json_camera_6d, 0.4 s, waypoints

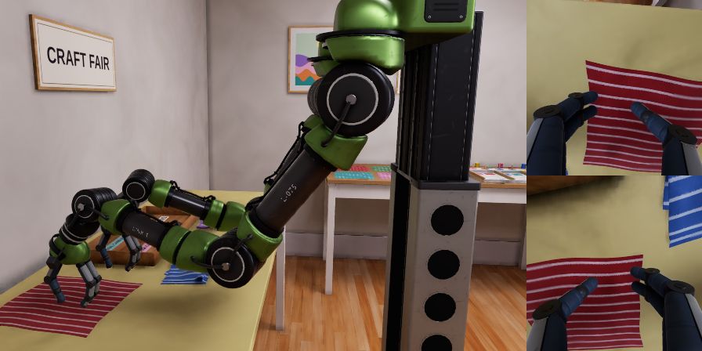R -400 244 1205, 0 98 18, 98 4 -19, 46, tips 0 -32 146, 12 31 147, -12 31 147. L -438 282 1002, 0 98 18, -99 -2 14, 46, tips 0 32 145, 12 -31 147, -12 -31 147. Base. Camera 1326, 1 -98 -18
{"right": {"position": [-0.400, 0.244, 1.205], "rotation": [0.192, -0.175, 0.966, 0.981, 0.036, -0.188], "gripper": 0.046, "thumb": [0.000, -0.032, 0.146], "index": [0.012, 0.031, 0.147], "middle": [-0.012, 0.031, 0.147]}, "left": {"position": [-0.438, 0.282, 1.002], "rotation": [-0.139, 0.179, -0.974, -0.990, -0.024, 0.137], "gripper": 0.046, "thumb": [0.000, 0.032, 0.145], "index": [0.012, -0.031, 0.147], "middle": [-0.012, -0.031, 0.147]}, "base": [0.000, 0.000, 0.000]}

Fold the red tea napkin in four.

{"right": {"position": [-0.470, 0.267, 1.214], "rotation": [0.184, -0.175, 0.967, 0.983, 0.041, -0.179], "gripper": 0.047, "thumb": [0.000, -0.033, 0.146], "index": [0.012, 0.031, 0.146], "middle": [-0.012, 0.032, 0.146]}, "left": {"position": [-0.510, 0.304, 1.010], "rotation": [-0.146, 0.179, -0.973, -0.989, -0.033, 0.142], "gripper": 0.046, "thumb": [0.000, 0.032, 0.145], "index": [0.012, -0.031, 0.147], "middle": [-0.012, -0.031, 0.146]}, "base": [0.000, 0.000, 0.000]}
